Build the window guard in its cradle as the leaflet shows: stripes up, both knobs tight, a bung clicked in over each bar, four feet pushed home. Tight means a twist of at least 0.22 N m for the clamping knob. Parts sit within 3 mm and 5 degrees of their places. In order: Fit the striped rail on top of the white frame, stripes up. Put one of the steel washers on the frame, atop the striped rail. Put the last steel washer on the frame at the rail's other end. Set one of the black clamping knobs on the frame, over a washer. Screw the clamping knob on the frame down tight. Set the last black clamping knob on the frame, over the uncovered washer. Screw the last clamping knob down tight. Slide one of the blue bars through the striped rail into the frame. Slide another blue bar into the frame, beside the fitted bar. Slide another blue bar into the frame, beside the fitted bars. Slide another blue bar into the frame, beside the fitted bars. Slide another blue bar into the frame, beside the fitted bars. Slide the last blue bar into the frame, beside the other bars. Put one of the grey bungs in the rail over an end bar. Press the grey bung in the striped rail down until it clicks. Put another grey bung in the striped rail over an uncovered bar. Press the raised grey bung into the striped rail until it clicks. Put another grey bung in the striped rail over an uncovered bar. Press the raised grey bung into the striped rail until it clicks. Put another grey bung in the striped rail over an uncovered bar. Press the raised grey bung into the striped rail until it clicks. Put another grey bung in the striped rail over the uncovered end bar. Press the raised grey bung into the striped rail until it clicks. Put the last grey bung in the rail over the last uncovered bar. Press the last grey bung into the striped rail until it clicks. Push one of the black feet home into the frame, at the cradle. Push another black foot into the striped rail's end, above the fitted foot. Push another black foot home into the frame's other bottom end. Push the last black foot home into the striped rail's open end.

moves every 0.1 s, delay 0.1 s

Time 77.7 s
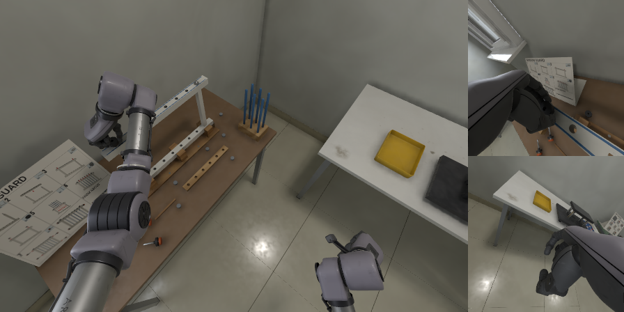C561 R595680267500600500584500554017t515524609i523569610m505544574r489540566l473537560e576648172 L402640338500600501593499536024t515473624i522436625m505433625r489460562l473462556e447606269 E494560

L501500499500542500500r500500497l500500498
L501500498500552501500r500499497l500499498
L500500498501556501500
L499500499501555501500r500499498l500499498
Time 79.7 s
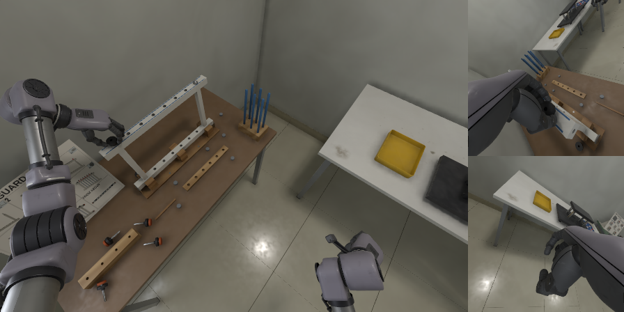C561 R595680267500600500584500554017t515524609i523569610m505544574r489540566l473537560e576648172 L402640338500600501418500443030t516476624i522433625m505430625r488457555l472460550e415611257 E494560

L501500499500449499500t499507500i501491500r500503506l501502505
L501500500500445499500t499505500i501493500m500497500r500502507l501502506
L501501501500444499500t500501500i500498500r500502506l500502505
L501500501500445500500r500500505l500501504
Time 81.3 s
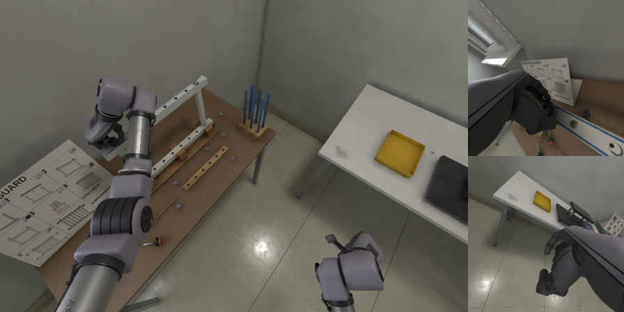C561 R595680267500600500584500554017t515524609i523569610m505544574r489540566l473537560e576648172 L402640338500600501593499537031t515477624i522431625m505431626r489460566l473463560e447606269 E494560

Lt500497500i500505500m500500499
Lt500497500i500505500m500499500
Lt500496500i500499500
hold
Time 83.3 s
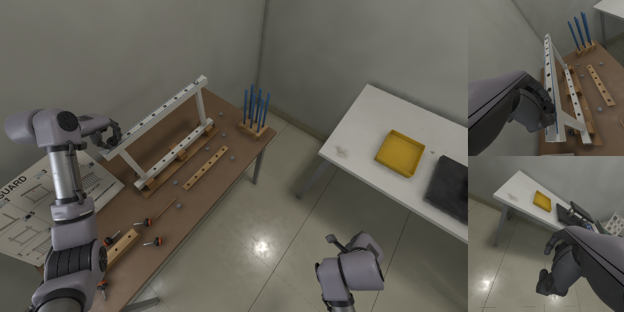C561 R595680266500600500584500554017t515524609i523569610m505544574r489540566l473537560e577647172 L402640337499600501441500419023t515472624i522435626m505433625r488458556l472461551e418622249 E494560

L499499500500552499500t500497500i500502500m500501500r500500501l500500501
L499499501500546499500t500501500i500499500m500499500r500501500l500501500
L500499500500530499500i500499500r500501500l500501500
L501500500500508500500i500499500m500499500
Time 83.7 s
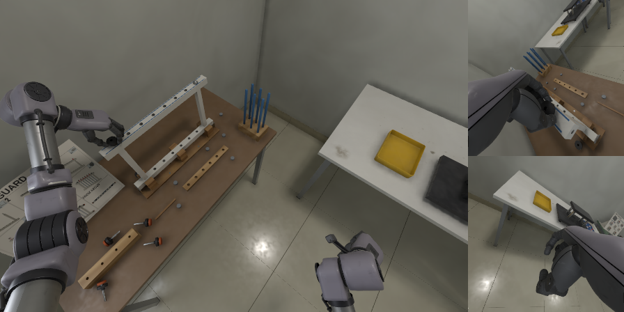C561 R595680267500600500584500554017t515524609i523569610m505544574r489540566l473537560e576648172 L402640338500600502409500459028t516476625i522434626m505432625r488458556l473461552e416605260 E494560

L501500499499481500500t499499499i500498500m500498500
L501500500499461499500t499502499i500496500m500495500
L501500499500450499500t499507500i501492500m500492500r500501504l500501503
L501501500500446499500t499508500i501492499m500494500r500501505l500501505
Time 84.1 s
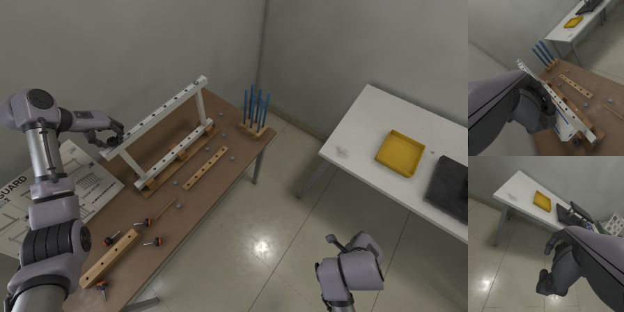C561 R595680266500600500584500554017t515524609i523569610m505544574r489540566l473537560e576648172 L402640337499600501435500424034t515478624i523429626m505427625r488459557l473462552e416618252 E494560

L502501500500445499500t500504500i500495499m500497500r500502506l500500506
L501500501500444499500i500499500m500501500r500501506l500500505
L501500501500444499500m500501500
L500500501500444500500
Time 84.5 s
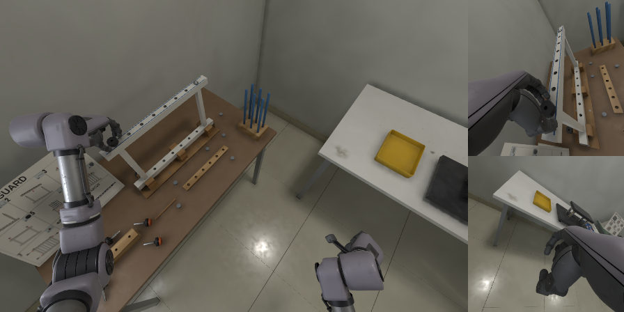C561 R595680266500600500584500554017t515524609i523569610m505544574r489540566l473537560e576648173 L402640337501600501516501401042t515482624i523425626m505425625r489460565l473462559e427630247 E494560

L500500501500445500500r500499501
L501501501499444500500
L501501502499444500500
L500500502498445500500
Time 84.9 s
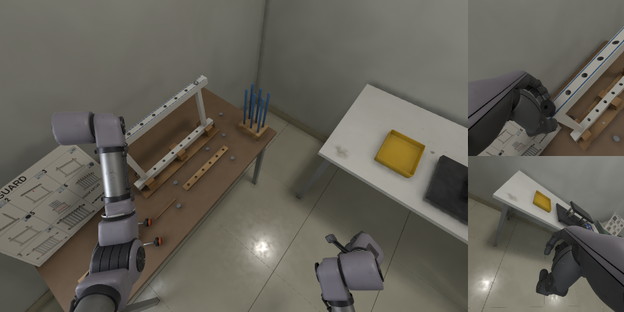C561 R595680266500600500584500554017t515524609i523569610m505544574r489540566l473537560e576648173 L402640338502600502575500434042t515482624i523425626m505425625r489460566l473462559e443629252 E494560

L500500501498445500500
L500500501498444500500i500502500m500501501
L500500501498445500500t500496501i499506500m500504501
L499499501499448500500m500505500
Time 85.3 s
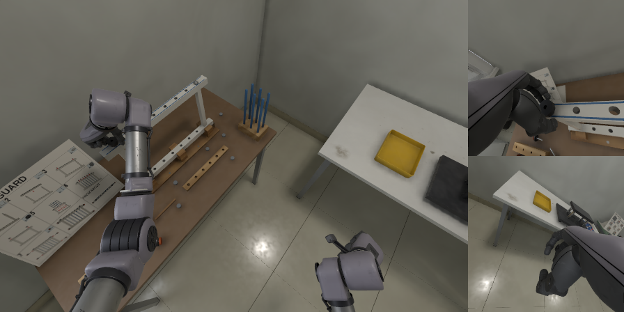C561 R595680266500600500584500554017t515524609i523569610m505544574r489540566l473537560e576648172 L402641338502600502600498506039t515481624i523427626m505426626r489460566l473462559e447616264 E494560

L499498500499464501500t500496501i499506500m500506500
L500499499499485501500t500495500i499506500m500506500
L501501499499497500500t500494500i499506500m500506500
Lt500494499i500501499m500501499
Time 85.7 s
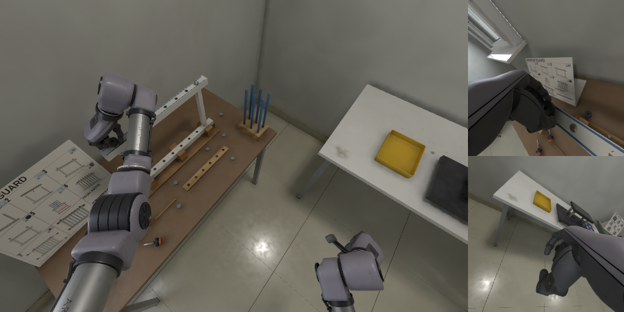C561 R595680266500600500584500554017t515524609i523569610m505544574r489540566l473537560e576648172 L402640338500600501593499537028t515476625i522434626m505433626r489460566l473462559e447606269 E494560

Li500504499m500503499
Lt501483495i499510497m500509496r500500498l500500499
Lt502474491i499516495m500516494r500500497l500500497
L500500500t503470489i499518494m500517493
Lt503470489r500500497
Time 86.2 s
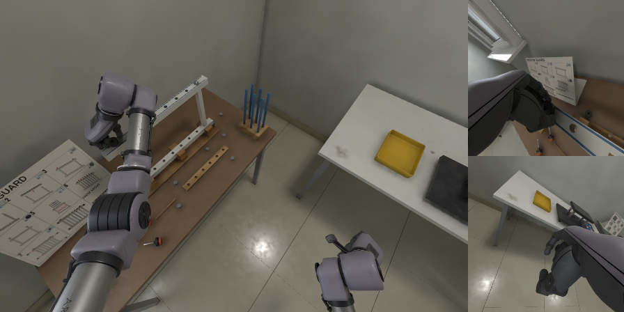C561 R595680267500600500584500554017t515524609i523569610m505544574r489540566l473537560e576648172 L402640338500600501593499537024t515473624i522435625m505433625r489460563l473462557e447605269 E494560

Lr500500497l500500498
L500500500500502500500l500500498
L501501501500520500500r500500497l500500498
L501501501500540500500l500499498
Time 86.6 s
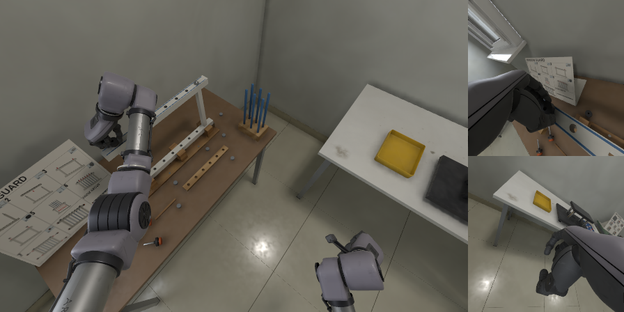C561 R595680267500600500584500554017t515524609i523569610m505544574r489540566l473537560e576648173 L402640338501600501594499534024t515473624i522436625m505433625r489460560l473462555e447609268 E494560

L502500499501552501500
L501500499501555501500r500499498l500499498
L501500499501556501500
L500500499500555501500
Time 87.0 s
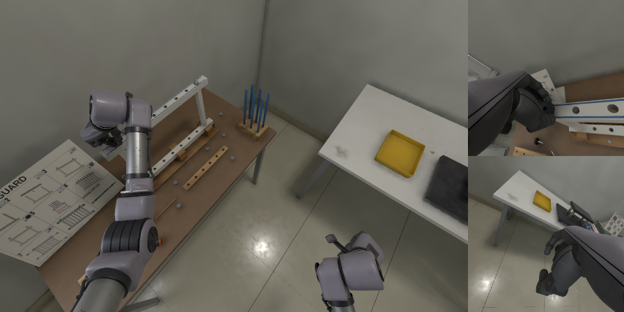C561 R595680266500600500584500554017t515524609i523569610m505544574r489540566l473537560e576648172 L403640338501600501593500464023t515473624i522436625m505434625r488459557l473461552e446626256 E494560

L500500498500555501500r500499499l500499499
L499500498501555501500
L499500499501555500500
L499499499500554500500
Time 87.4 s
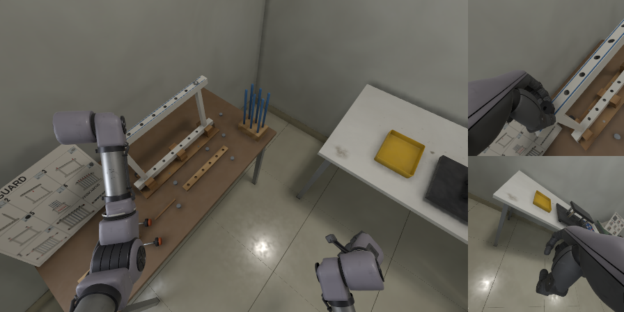C561 R595680266500600500584500554017t515524609i523569610m505544574r489540566l473537560e577648172 L403641338500600501532501405023t515473624i522436625m505433625r488458556l472460551e433631248 E494560

L498499499500554500500
L498499499501556500500
L498499499501555499500
L498499499500556499500t503476492i499513496m500513495r500499500
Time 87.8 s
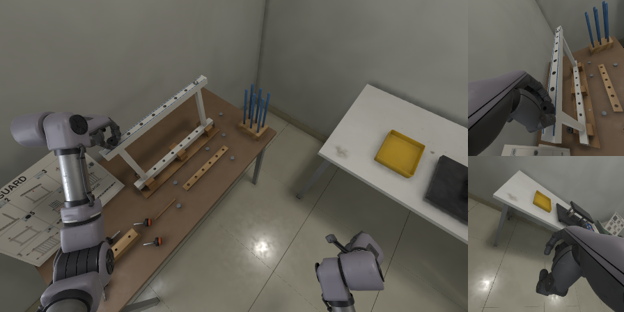C561 R595680266500600500584500554017t515524609i523569610m505544574r489540566l473537560e576647172 L402641337499600500466500406023t515473624i522436625m505433625r488458556l472460551e419624248 E494560

L498499500500553500500t501491498i500505499m500505499
L498499501501550500500t500501500i500499500m500499500r500501500
L500499500501537499500r500501500
L501499500500518499500i500499500m500499500
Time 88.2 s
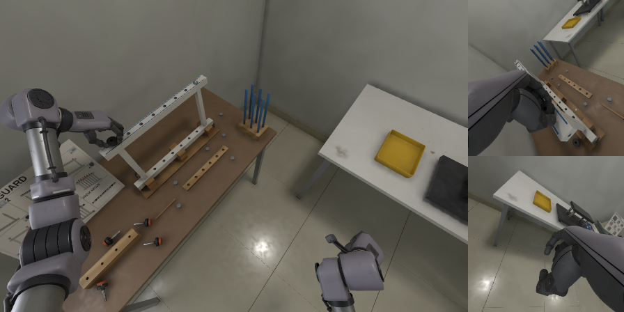C561 R595680267500600500584500554017t515524609i523569610m505544574r489540566l473537560e576647172 L402640338499600501412500452027t516475625i522434625m505433626r488458556l472460551e416606260 E494560

L501500500499492500500t499499500i500499500m500499500
L501500500499469500500t499501500i500497500m500497500
L501501499500455499500t499505499i501494500m500494500r500501502l500501502
L501500499500448499500t499507499i501492500m500493500r500501505l500501504
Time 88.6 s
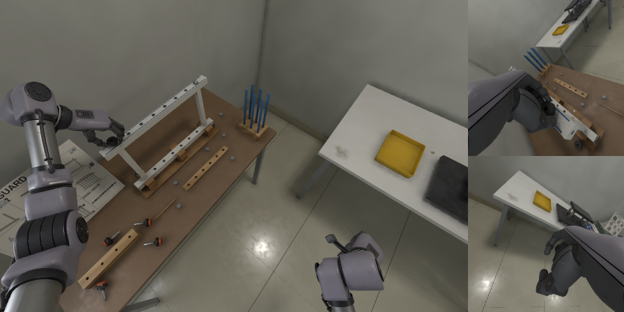C561 R595680266500600500584500554017t515524609i523569610m505544574r489540566l473537560e576648172 L402640337499600501428500430033t515478625i522431625m505429626r488458557l472460552e416616253 E494560

L501500500500445499500t500505500m500496500r500500506l501502505
L501500501500445499500t500501500r500501506l500501505
L501501501500445499500r500501505l500501504
L501500501500445500500
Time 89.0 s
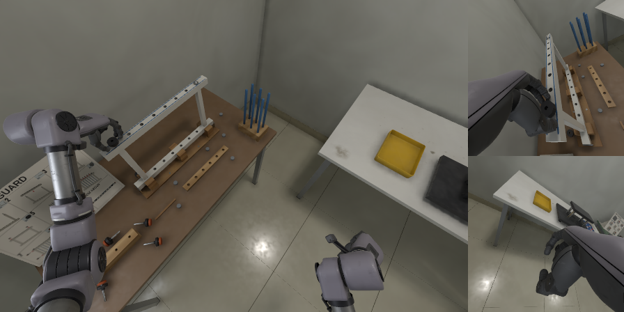C561 R595680266500600500584500554017t515524609i523569610m505544574r489540566l473537560e576648173 L402640337501600500497500400042t515482624i523425625m505425626r489460564l473462558e425629247 E494560

L501500501500445500500r500500502l500500502
L501500501500445500500
L500501501499445500500
L500500502499445500500
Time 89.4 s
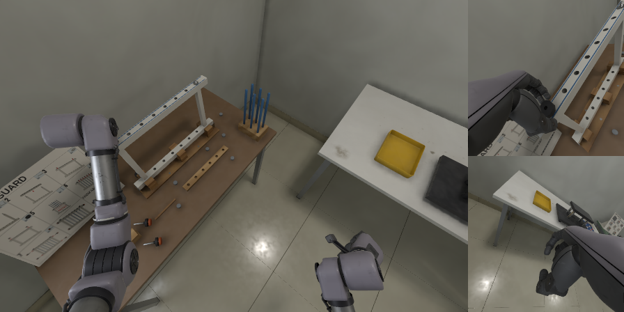C561 R595680266500600500584500554017t515524609i523569610m505544574r489540566l473537560e576648172 L402640338502600502561500421041t515481624i523425625m505425626r489460566l473462560e441630251 E494560

L500500502499444500500
L500500501498444501500
L500500501498445500500t500497501i500504500m500504500
L500499501499447500500t500496501i499505500m500506500
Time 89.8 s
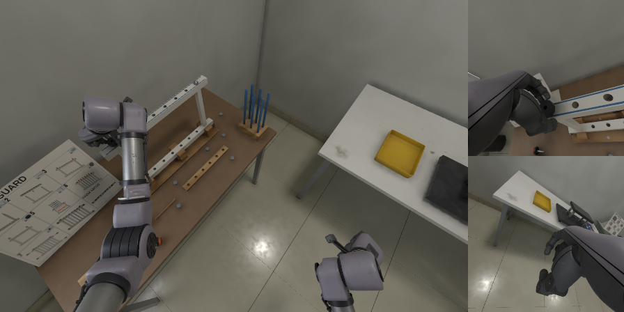C561 R595680267500600500584500554017t515524609i523569610m505544574r489540566l473537560e576648172 L402641338502600502600498495040t515481624i523425625m505426626r489460566l473462560e448619262 E494560

L499499500499453500500t500495500i499505500
L499499499499473501500t500494500i499506500m500501500
Lt500494500i499506500
Lt500495500i499506500
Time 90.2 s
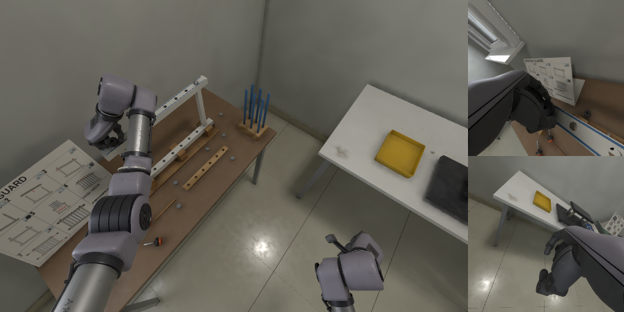C561 R595680267500600500584500554017t515524609i523569610m505544574r489540566l473537560e576648172 L402640338500600502593499537030t515476625i522432626m505430626r489460566l473462560e447606269 E494560

L501500500t500496499i500503499m500503499
Lt501484495i499508497m500509497r500500498l500500498
Lt503473490i499514495m500514495r500500497
L500501500t503469488i499516494m500515494l500500497
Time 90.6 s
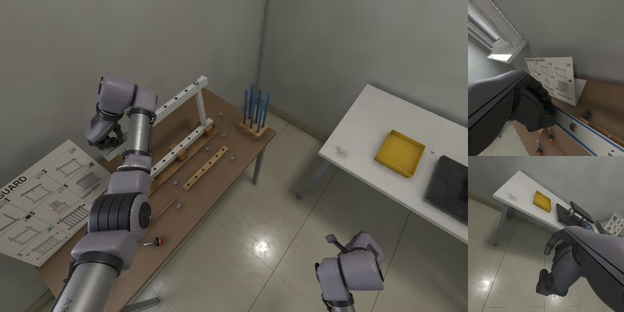C561 R595680266500600500584500554017t515524609i523569610m505544574r489540566l473537560e576648172 L402640338500600501593499537026t515473624i522433625m505432625r489460565l473462559e447606269 E494560

L500501500500508500500t502476492i499513496m500511496r500500497
L500500500500528500500t502480494i499511497m500510497r500500497l500500498
L501500499500545500500t502479493i499512497l500500498
L501500499500554501500t503477492m500512496r500500497l500500498
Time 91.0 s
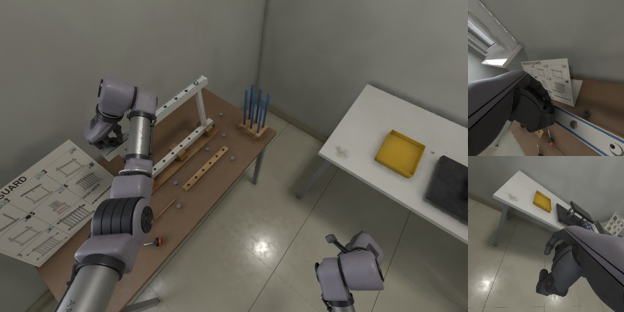C561 R595680266500600500584500554017t515524609i523569610m505544574r489540566l473537560e576648172 L402640338501600501600499504025t515473624i522433625m505432625r489460561l473462556e448616263 E494560

L501500499501555501500t503474490i499515495m500513495l500500498
L500500499501555501500t503471489i499516495m500514494r500499497l500499498
L500500499501554501500t503472489l500499498
L499500499500556501500r500499498l500499498
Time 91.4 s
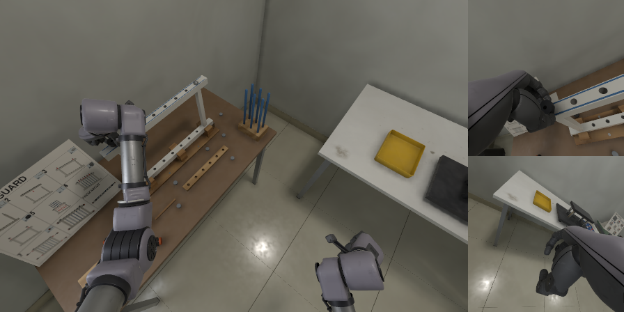C561 R595680267500600500584500554017t515524609i523569610m505544574r489540566l473537560e576648173 L403641338500600501580500440024t515472624i522433625m505432625r488459558l473462553e443629252 E494560

L499499499500555500500m500514495r500499499l500499498
L499499500501555500500
L499499500501556500500
L499499500500556500500r500499499l500499499
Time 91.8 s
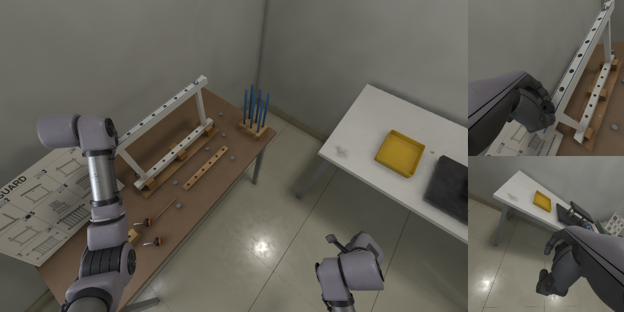C561 R595680266500600500584500554017t515524609i523569610m505544574r489540566l473537560e577647172 L402641337499600501506501400024t515472624i522434625m505432625r488458556l472460551e428630247 E494560

L499499500500556499500
L499499500500555499500
L499499500501555499500t502482495i499509498m500508497
L499499501501553499500t500497500i500501500m500501500
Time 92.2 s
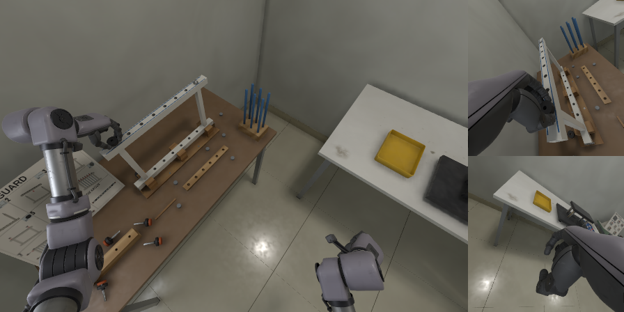C561 R595680266500600500584500554017t515524609i523569610m505544574r489540566l473537560e577647172 L402641337499600501435500424025t515473624i522434625m505432625r488457556l472460550e416619252 E494560

L500499501500547499500t500500499i500499500m500499500r500500501
L501499501500530500500t500500499i500499500m500499500
L502499500500508500500i500499500m500499500
L501500500499481499500t499499500i500499500m500498500
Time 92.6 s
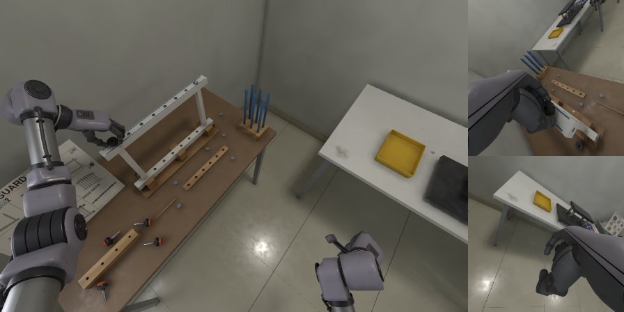C561 R595680267500600500584500554017t515524609i523569610m505544574r489540566l473537560e576648172 L402641337499600502409500459030t516477624i522433625m505431625r488457556l472460550e416605260 E494560

L501500500499461499500t499501500i500496500m500495500
L501500500500450499500t499506500i501493500m500493500r500502504l500502504
L502500500500446499500i501493500m500495500r500502506l500501504
L502500500500445498500t500504500i500496500m500498500r500502507l500501505
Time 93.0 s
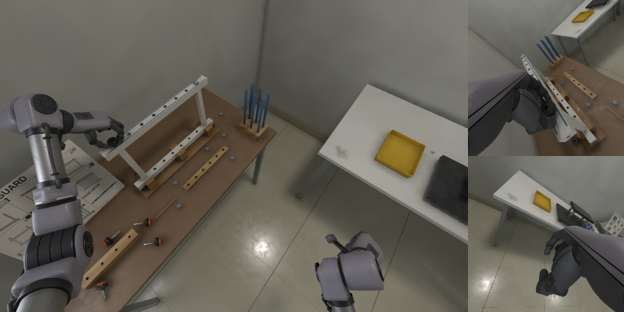C561 R595680266500600500584500554017t515524609i523569610m505544574r489540566l473537560e576648172 L402641337499600501450500413040t514481624i523426625m505425625r488459560l473461553e418622249 E494560

L501500501500444499500r500501505l500501505
L500500501500446500500t501500500r500501503
L501501501500446500500r500500502l500501503
L501501501500445500500
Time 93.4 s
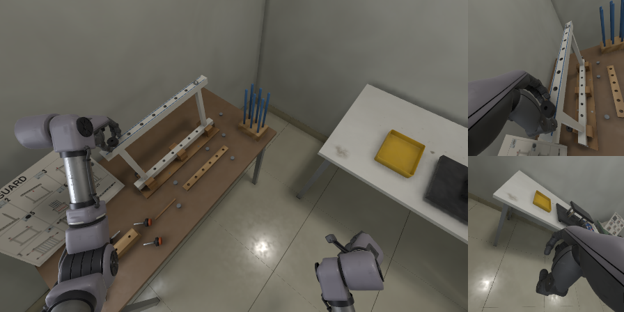C561 R595680267500600500584500554017t515524609i523569610m505544574r489540566l473537560e576648173 L402640338500600501516501401042t515482624i523425625m505425625r489460565l473462558e431631247 E494560

L501501501499444500500
L500500502499443500500l500500501
L500500502499445500500
L500500501498445500500
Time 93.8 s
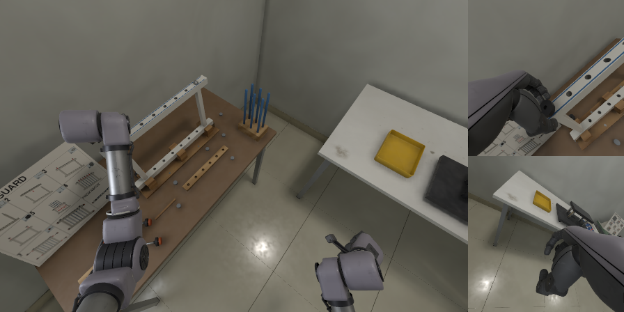C561 R595680267500600500584500554017t515524609i523569610m505544574r489540566l473537560e576648173 L402641338501600502581500442042t515482624i523425625m505425625r489460566l473462559e445627254 E494560

L500500501498445500500i500501500m500501500
L500499501499446500500t500496500i500505500m500504500
L500500501499447500500m500505500
L499499500499464500500i500505500m500505500
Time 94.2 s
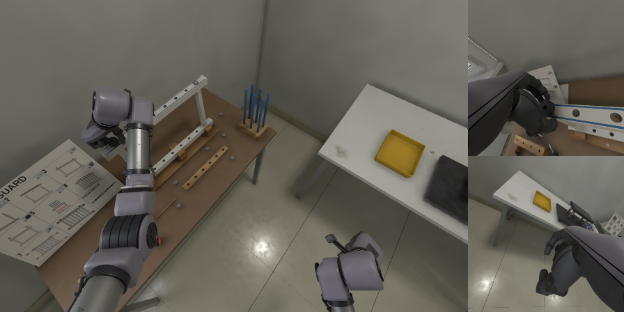C561 R595680267500600500584500554017t515524609i523569610m505544574r489540566l473537560e576648172 L402641338501600502599499514038t515480624i523428625m505427625r489460566l473462560e447611266 E494560

L499499499499483500500t500497500i500505500m500501500
Li500505500m500499500
Lt500497501i500505500
Lt500497501i500499500
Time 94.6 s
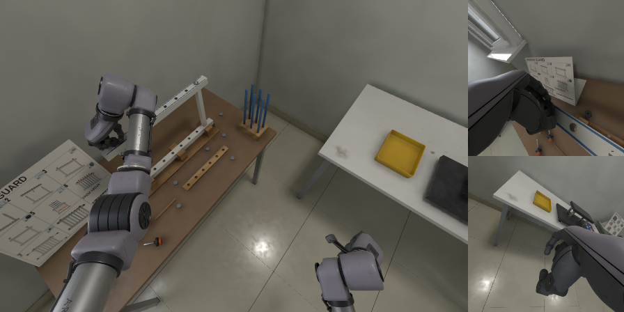C561 R595680266500600500584500554017t515524609i523569610m505544574r489540566l473537560e576648172 L402640338500600501593499537031t515477624i522433626m505428625r489460566l473462560e447606269 E494560

Lt500496500i500499500
Lt500492498i499507498m500505499l500500499
L501501500500502500500t501482494i499514496m500510497r500500497l500500497
L501500500500518500500t502472490i498519494m500515495
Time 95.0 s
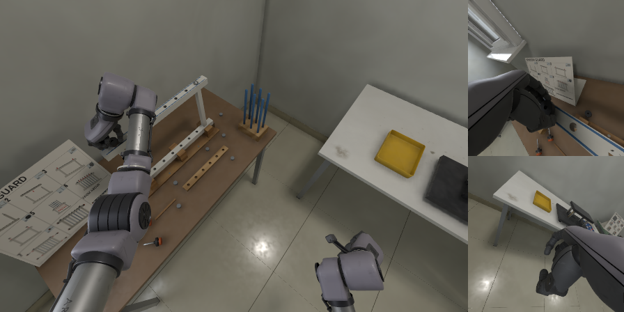C561 R595680267500600500584500554017t515524609i523569610m505544574r489540566l473537560e576648172 L402641338500600501593499536027t515474624i522433625m505431625r489460565l473462559e447606269 E494560

L501500500500538501500t502478493i499516496m500509497r500500497
L502500499500551501500t502480494i499515496m500508497r500500497l500500498
L501500499500554501500t503477492i499516495m500509497l500500498
L500500499500555501500t504474491i499518494m500510496r500500497l500500498
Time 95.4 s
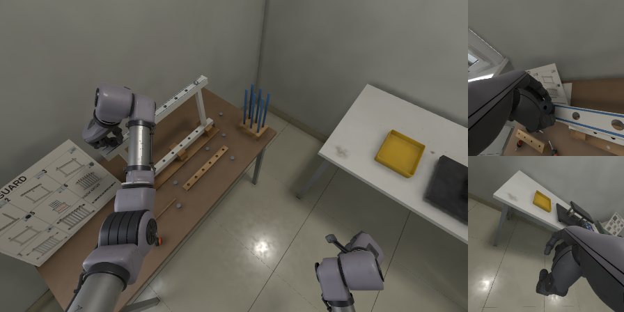C561 R595680266500600500584500554017t515524609i523569610m505544574r489540566l473537560e576647173 L403641338501600501599499484026t514473624i522433626m505432624r489460561l473462556e447623259 E494560

L500500499501555501500t504473490m500511496r500499497l500500498
L500499499501556501500l500499498
L500499499501556501500i498519494r500499497l500499498
L500499500500554501500
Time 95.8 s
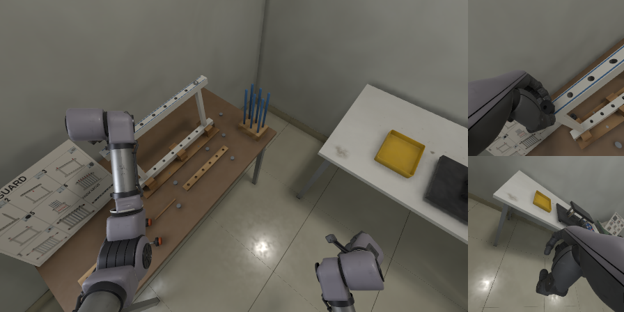C561 R595680266500600500584500554017t515524609i523569610m505544574r489540566l473537560e577648172 L403641338500600501559501419025t515473624i522433626m505432624r488459558l473462553e438632249 E494560

L499499500500554500500r500499498l500499498
L499499500500554500500
L499499500500555500500
L499499500500555499500
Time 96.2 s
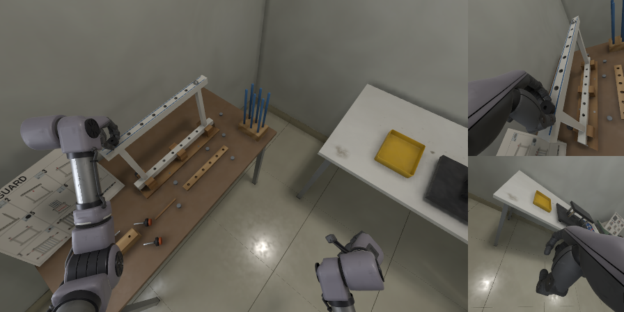C561 R595680266500600500584500554017t515524609i523569610m505544574r489540566l473537560e577647173 L402641337498600501477500403025t515473624i522434626m505432624r488458556l472461551e422628247 E494560

L499499501500555499500t503476492i499515495m500509497r500499500l500499500
L499499501500554499500t501489498i499506499m500503499
L499499501500551500500t499500500i500499500m500499500r500501500l500501500
L500499500500539499500t499500500r500501500l500501500
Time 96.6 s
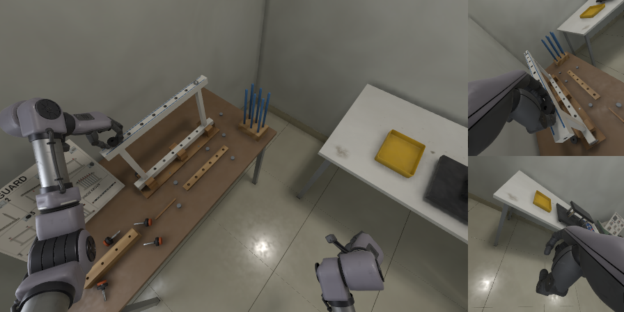C561 R595680266500600500584500554017t515524609i523569610m505544574r489540566l473537560e576647172 L402641337499600501422500438026t515474624i522433626m505433625r488457556l472460551e416611257 E494560

L501499500500520499500t500500499i500499500m500499500
L501500499499494499500i500499500m500498500
L501500499499470500500t500501500i500498500m500497500
L501500499499454499500t500505500i501493500m500494500r500501502l500500502
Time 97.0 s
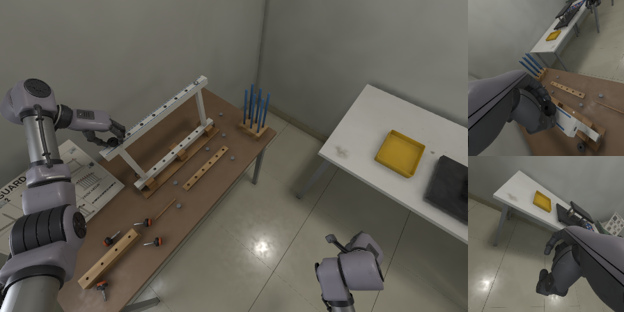C561 R595680267500600500584500554017t515524609i523569610m505544574r489540566l473537560e576648172 L402641338500600502413501451030t515476624i522432626m505431625r488458556l472461551e416611257 E494560

L501500499500447499500t500507500m500494500r500501505l500501505
L501500500500446499500t500505500r500501506
L501501501500446499500t500501501m500499501r500501506l500501505
L501501501500445499500r500501505l500501504
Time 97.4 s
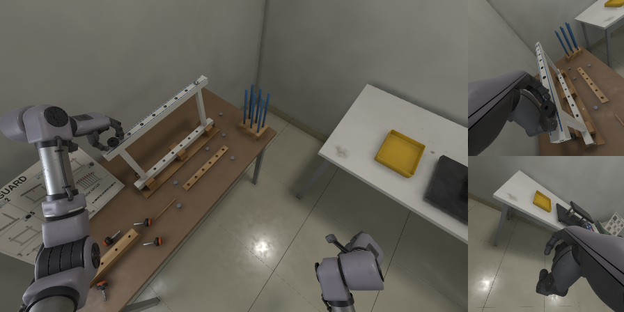C561 R595680267500600500584500554017t515524609i523569610m505544574r489540566l473537560e576648173 L402641337500600501477501403043t515482624i523425626m505424625r489459562l473462556e421627247 E494560

L501500501500444499500t500499500
L501500501500444499500r500500502
L500501501499444500500
L500501501499445500500r500500501
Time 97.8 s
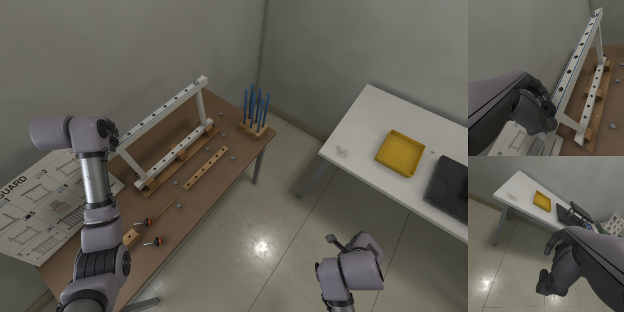C561 R595680267500600500584500554017t515524609i523569610m505544574r489540566l473537560e576648173 L402641338501600502544501410041t515481624i523425626m505425626r489460565l473463559e437631249 E494560

L501500502499445500500
L501500502498444500500
L500500502498444500500
L499500501498444500500t500497501i500505500m500504500
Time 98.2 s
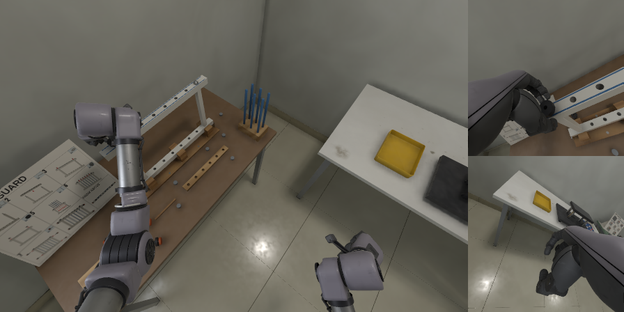C561 R595680267500600500584500554017t515524609i523569610m505544574r489540566l473537560e576648172 L402641338502600502597499477042t515481624i523425626m505425626r489460566l473463559e447623259 E494560

L499500501499446500500t500495501i499507500m500505500
L500499500499454500500t500495500m500505500
L500498499499475500500t500494500i499507500m500506500
L500499499499491500500t500494499i500502499m500501499
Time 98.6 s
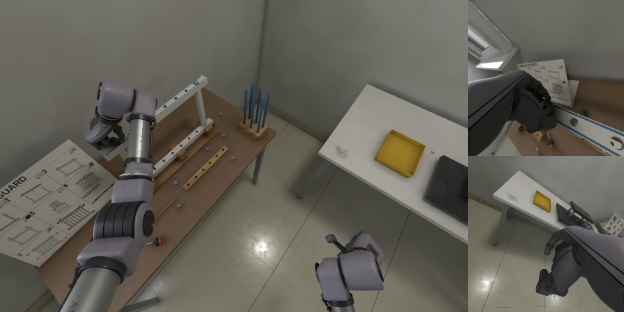C561 R595680267500600500584500554017t515524609i523569610m505544574r489540566l473537560e576647172 L402641338501600502594499535032t515477625i522431626m505429626r489460566l473463559e447606269 E494560

Lt500495500
Lt501491498i500506499m500505498r500500499
Lt502481494i499513497m500512496r500500497l500500498
Lt503471489i499518495m500518494
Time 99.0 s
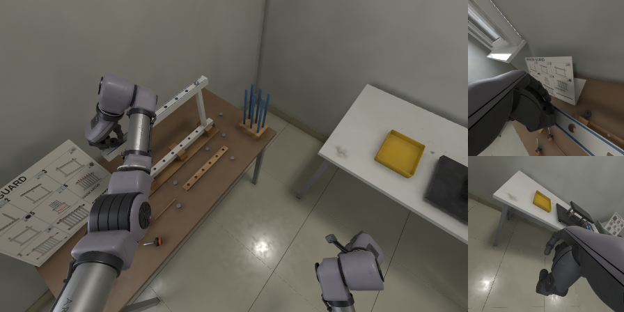C561 R595680267500600500584500554017t515524609i523569610m505544574r489540566l473537560e576648172 L402640338501600501593499537026t515473624i522435625m505431625r489460565l473463559e447606269 E494560

L500501500500508500500t503470488r500500497l500500497
L500501500500528501500t503469488r500500497
L501500499500546501500i499516495l500500498
L502500498500554501500t502471489r500500497l500500498
